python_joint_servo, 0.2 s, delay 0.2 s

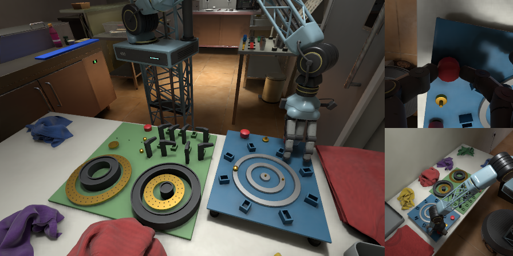R joints -84 59 -13 74 13 48 50, 261 796 83, 3 1 -100, 95 31 3, 28, tips 0 -27 174, 30 95 176, 0 24 177, -30 95 176. Torso joints 574. Camera 889 744 533, -70 -39 -60, -47 88 -3
arm.servo_j([-1.465, 1.036, -0.230, 1.287, 0.232, 0.829, 0.872])
arm.gripper.move(0.028)
arm.move_thumb(0.000, -0.027, 0.174)
arm.move_index(0.030, 0.095, 0.176)
arm.move_middle(0.000, 0.024, 0.177)
arm.move_ring(-0.030, 0.095, 0.176)
torso.move(0.574)

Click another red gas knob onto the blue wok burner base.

arm.servo_j([-1.466, 1.027, -0.231, 1.290, 0.228, 0.838, 0.875])
arm.gripper.move(0.013)
arm.move_thumb(0.000, 0.006, 0.160)
arm.move_middle(0.000, -0.025, 0.149)
arm.move_ring(-0.030, 0.096, 0.176)
torso.move(0.573)
